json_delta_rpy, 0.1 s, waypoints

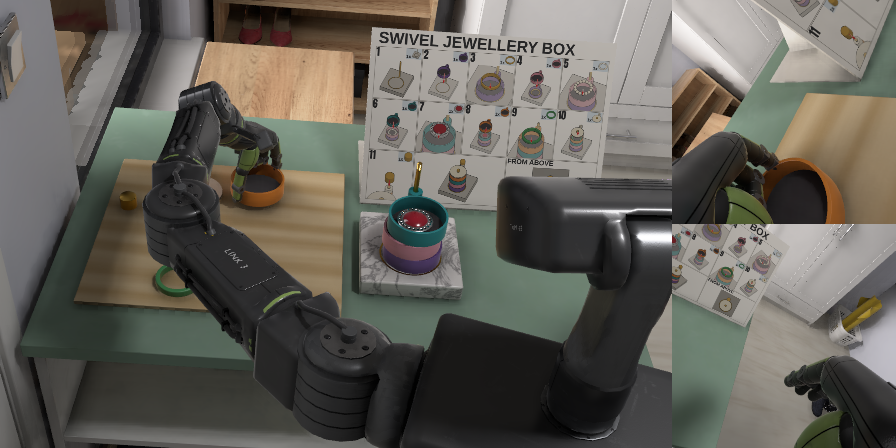R 382 -141 320, 0 0 -100, 100 0 0, 96, tips 15 -12 123, 21 106 124, 4 106 125, -13 107 122, -28 104 102. L 596 526 39, 1 0 -100, -94 33 -1, 59, tips 15 4 125, 15 -97 126, 6 -43 65, -10 -41 58, -21 -40 53. Base. Camera -504 105 951, 74 19 -65, 30 -95 7

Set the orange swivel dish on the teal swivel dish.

{"right": {"position": {"x": -1.0, "y": -0.5, "z": 0.4}, "rotation": {"roll": 0.1, "pitch": -0.1, "yaw": 0.0}}, "left": {"position": {"x": -7.0, "y": -12.1, "z": 31.9}, "rotation": {"roll": 0.6, "pitch": 0.1, "yaw": -0.7}, "grip": 0.46, "thumb": {"thumb_x": 1.5, "thumb_y": -39.5, "thumb_z": -0.7}, "index": {"index_x": 1.6, "index_y": 38.5, "index_z": -0.3}, "middle": {"middle_x": 0.0, "middle_y": -1.0, "middle_z": -1.9}, "ring": {"ring_x": 0.0, "ring_y": -0.5, "ring_z": -0.9}, "little": {"little_x": 0.1, "little_y": -0.7, "little_z": -1.7}}, "base": {"forward": 0.0, "left": -0.2, "turn_left": 0.0}}
